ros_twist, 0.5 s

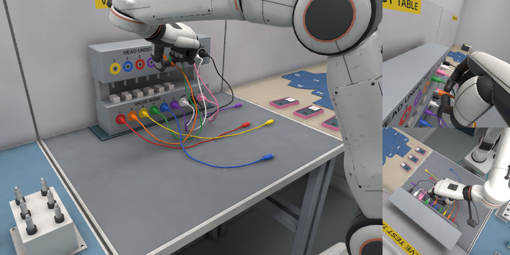R 733 53 1060, 44 -19 -88, 15 -95 28, 0, tips 25 51 155, 26 79 157, 9 64 89, -14 61 80, -31 59 72. Base. Camera -83 460 1312, 77 -45 -45, -50 -87 1

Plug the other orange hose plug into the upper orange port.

twist: {linear: {x: 0.006, y: -0.001, z: -0.001}, angular: {x: 0.00, y: 0.00, z: 0.00}}
gripper: {position: 0.000}
thumb: {thumb_x: -0.002, thumb_y: -0.008, thumb_z: 0.004}
index: {index_x: -0.002, index_y: 0.007, index_z: 0.005}
middle: {middle_x: 0.000, middle_y: 0.000, middle_z: 0.000}
ring: {ring_x: 0.000, ring_y: 0.000, ring_z: 0.000}
little: {little_x: 0.000, little_y: 0.000, little_z: 0.000}
cmd_vel: {linear: {x: 0.000, y: 0.000}, angular: {z: 0.000}}
